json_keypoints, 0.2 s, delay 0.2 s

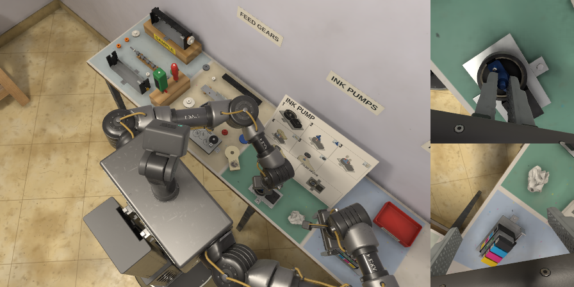R 380 -373 236, 0 0 -100, 55 84 0, 110. L 410 -107 45, 8 9 -99, 78 -62 1, 14. Base. Camera -27 -244 1385, 28 28 -92, 76 -65 3
{"right": {"points": [380.3, -373.1, 355.6, 344.2, -426.9, 235.5, 415.7, -318.3, 235.7]}, "left": {"points": [400.2, -117.8, 164.3, 423.2, -117.2, 45.3, 396.9, -96.4, 45.1]}, "base": [0.0, 0.0, 0.000]}

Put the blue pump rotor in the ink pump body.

{"right": {"points": [380.2, -373.0, 355.9, 344.1, -426.9, 235.8, 415.6, -318.3, 236.0]}, "left": {"points": [399.7, -117.4, 163.1, 427.4, -120.5, 44.2, 391.6, -92.3, 43.9]}, "base": [-0.1, 0.0, 0.000]}
